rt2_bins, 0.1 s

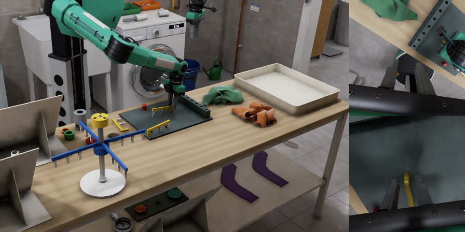R 546 -6 49, -6 -11 -99, 91 -41 0, 29. L 547 189 358, 0 0 -100, -1 -100 0, 31. Base. Camera 1459 -1650 1017, -42 77 -48, 87 50 4

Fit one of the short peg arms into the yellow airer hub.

0 128 128 128 128 128 128 251 128 128 128 128 128 128 184 128 128 128
